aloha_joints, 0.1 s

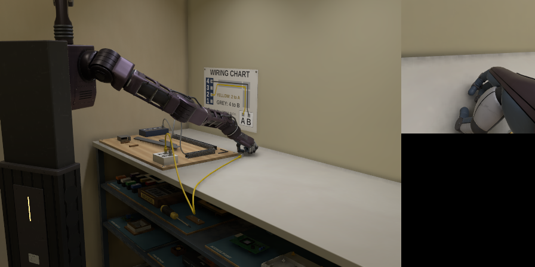R joints 43 44 -40 43 22 -45 93, 588 -513 850, 39 9 -91, 23 -97 0, 14, tips 14 21 90, 14 58 91, 5 37 62, -8 34 55, -18 34 49. Torso joints 736. Base. Camera -1074 -1024 1287, 90 40 -20, 40 -91 0
[0.744, 0.766, -0.690, 0.755, 0.386, -0.780, 1.618, 0.17, 0.014, 0.021, 0.090, 0.014, 0.058, 0.091, 0.005, 0.037, 0.062, -0.008, 0.034, 0.055, -0.018, 0.034, 0.049, 0.736, 0.000, 0.000, 0.000]

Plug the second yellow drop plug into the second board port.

[0.710, 0.803, -0.678, 0.853, 0.375, -0.848, 1.671, 0.18, 0.014, 0.021, 0.090, 0.014, 0.059, 0.092, 0.005, 0.037, 0.062, -0.008, 0.034, 0.055, -0.018, 0.034, 0.049, 0.736, 0.000, 0.000, 0.000]
